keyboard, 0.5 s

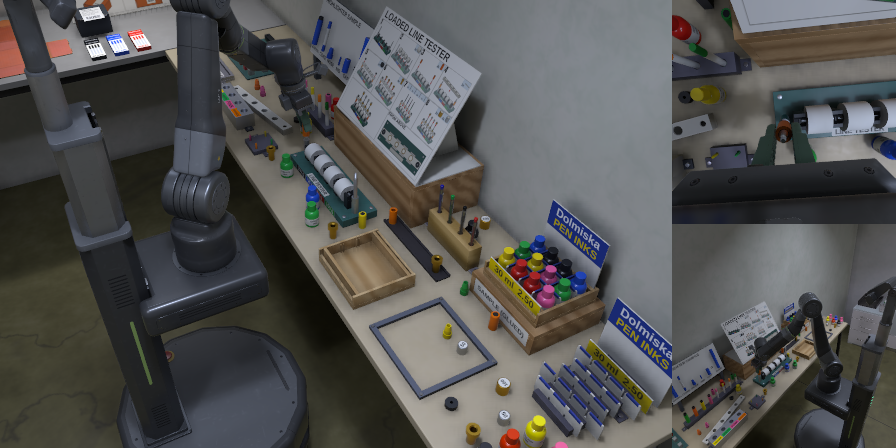R -90 967 1541, 20 98 10, 45 0 -90, 19. Base. Camera 1088, 0 65 76, 100 1 0

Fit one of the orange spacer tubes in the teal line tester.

> a1 f12 x6
